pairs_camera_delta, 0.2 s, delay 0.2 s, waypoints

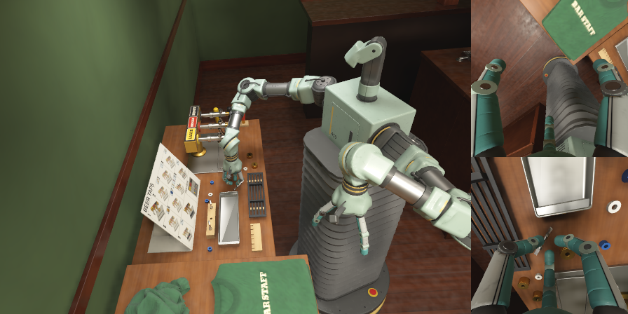R -5 119 1645, 9 76 64, -77 -35 53, 20, tips 0 -19 146, 16 9 147, -16 9 146. L 300 186 908, 8 76 65, -97 -8 21, 142, tips 0 82 147, 71 -41 147, -71 -41 147. Base. Camera 1204, -8 -76 -65

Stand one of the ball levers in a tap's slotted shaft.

R: position x=+0 y=+0 z=+0 rotation rx=+0.0 ry=-0.4 rz=-0.5 grip=+115 thumb thumb_x=+0 thumb_y=-61 thumb_z=+1 index index_x=+53 index_y=+31 index_z=+1 middle middle_x=-53 middle_y=+31 middle_z=+1 | L: position x=+0 y=-1 z=+0 rotation rx=+0.0 ry=+0.3 rz=+0.3 | base forward=-1 left=+0 turn_left=+0.0
